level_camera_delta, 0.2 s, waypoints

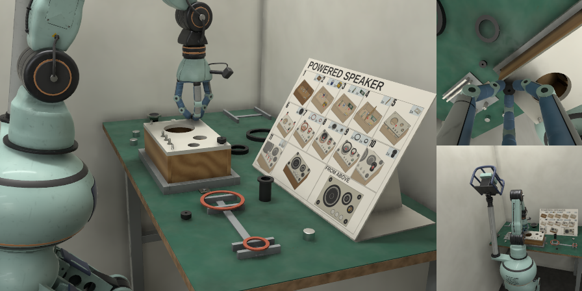R -61 370 1356, 0 100 0, -74 0 -67, 17, tips 0 -17 146, 14 7 146, -15 8 146. Base. Camera 481, 0 32 95, 100 0 0

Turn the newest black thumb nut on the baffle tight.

R500499500500486500499t500499500i501501501m499501500 B500500500
